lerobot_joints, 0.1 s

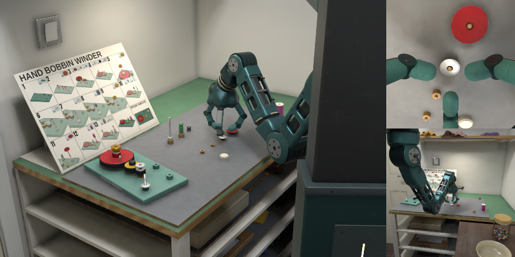R joints -34 24 113 9 -98 170, 436 266 36, 0 0 -100, -66 -75 0, 35, tips 0 -26 136, 22 13 136, -22 13 136. Torso joints 613. Base. Camera -954 266 664, 91 6 -40, 6 -100 -2
{"j1.pos": -34.4, "j2.pos": 24.0, "j3.pos": 113.0, "j4.pos": 9.2, "j5.pos": -97.7, "j6.pos": 170.3, "grip.pos": 23, "thumb_x.pos": 0.0, "thumb_y.pos": -25.9, "thumb_z.pos": 136.5, "index_x.pos": 22.1, "index_y.pos": 12.8, "index_z.pos": 136.3, "middle_x.pos": -21.8, "middle_y.pos": 12.6, "middle_z.pos": 136.5, "t1.pos": 612.9, "forward.pos": 0.0, "left.pos": 0.0, "turn_left.pos": 0.0}

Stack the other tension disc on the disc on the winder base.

{"j1.pos": -34.5, "j2.pos": 22.9, "j3.pos": 111.6, "j4.pos": 9.1, "j5.pos": -95.3, "j6.pos": 169.8, "grip.pos": 24, "thumb_x.pos": 0.0, "thumb_y.pos": -25.2, "thumb_z.pos": 136.8, "index_x.pos": 22.5, "index_y.pos": 12.7, "index_z.pos": 136.5, "middle_x.pos": -22.2, "middle_y.pos": 12.5, "middle_z.pos": 136.6, "t1.pos": 612.9, "forward.pos": -0.1, "left.pos": 0.0, "turn_left.pos": 0.0}
